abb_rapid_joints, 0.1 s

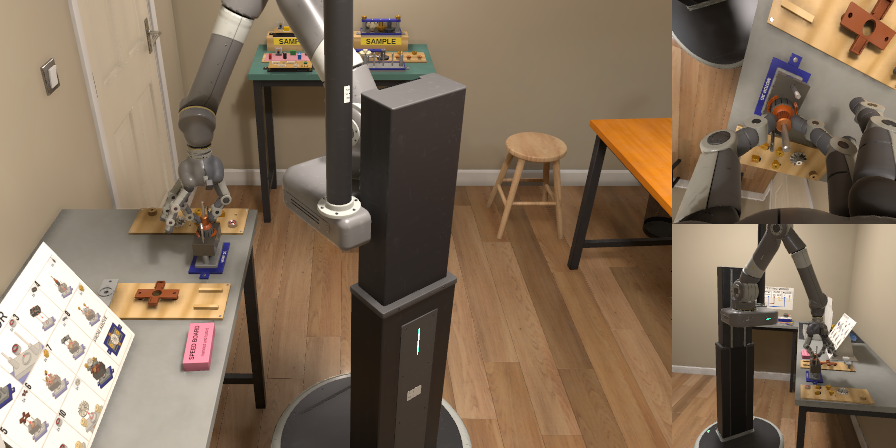R joints -14 33 28 128 -40 27 -12, 383 273 958, 1 5 -100, 28 96 5, 16, tips 0 -21 175, 30 94 176, 0 18 177, -30 98 175. Torso joints 878. Base. Camera -1010 834 1863, 69 -49 -54, -58 -82 -1
MoveAbsJ [-13.6,32.6,28.1,128.2,-40.2,27.2,-12.3], vmax, fine, tool0;
g_MoveTo 16.1;
Set_thumb [0.0,-21.2,175.3];
Set_index [30.3,94.0,175.9];
Set_middle [0.0,18.2,177.5];
Set_ring [-30.3,98.0,175.3];
Set_torso [878.4];
Set_base [0.0,0.0,0.0];

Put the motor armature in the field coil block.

MoveAbsJ [-14.0,32.8,27.5,128.4,-40.5,26.4,-11.7], vmax, fine, tool0;
g_MoveTo 1.5;
Set_thumb [0.0,-8.9,170.7];
Set_index [30.3,94.1,175.9];
Set_middle [0.0,-1.3,169.3];
Set_ring [-30.3,98.8,174.9];
